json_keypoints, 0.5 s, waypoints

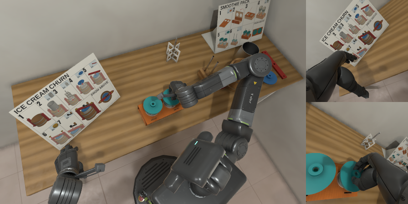R 393 -234 145, 0 -1 -100, 82 -58 0, 19, tips 15 32 123, 22 65 125, 4 66 125, -13 60 122, -27 62 109. L 379 282 195, 0 0 -100, -99 17 0, 96, tips 15 12 123, 21 -104 125, 4 -106 125, -13 -107 121, -28 -104 102. Base. Camera 170 149 949, 29 -32 -90, -62 -78 8
{"right": {"points": [393.7, -233.3, 265.5, 377.3, -223.0, 145.5, 408.9, -245.2, 145.5], "thumb": [14.9, 32.0, 123.2], "index": [21.9, 65.3, 125.1], "middle": [4.2, 65.8, 125.1], "ring": [-12.6, 59.9, 121.9], "little": [-27.1, 61.5, 109.1]}, "left": {"points": [379.1, 282.4, 315.4, 322.1, 292.2, 195.3, 436.5, 272.8, 195.5], "thumb": [14.9, 12.1, 123.0], "index": [21.2, -104.2, 124.8], "middle": [4.2, -106.5, 125.4], "ring": [-12.7, -107.0, 121.2], "little": [-27.7, -104.2, 102.3]}, "base": [0.0, 0.0, 0.000]}

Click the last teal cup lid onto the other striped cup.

{"right": {"points": [393.6, -232.6, 271.7, 383.4, -226.5, 151.7, 402.8, -240.1, 151.7], "thumb": [17.9, 61.0, 111.2], "index": [19.9, 47.3, 119.1], "middle": [4.1, 55.0, 120.8], "little": [-27.2, 61.5, 109.1]}, "left": {"points": [378.8, 282.6, 315.3, 322.0, 292.2, 195.0, 436.4, 272.9, 195.5], "thumb": [15.5, 12.3, 123.4], "index": [21.2, -105.7, 124.6], "middle": [4.2, -106.3, 124.9], "ring": [-12.6, -106.8, 121.2], "little": [-27.7, -104.2, 102.5]}, "base": [0.0, -0.1, 0.000]}
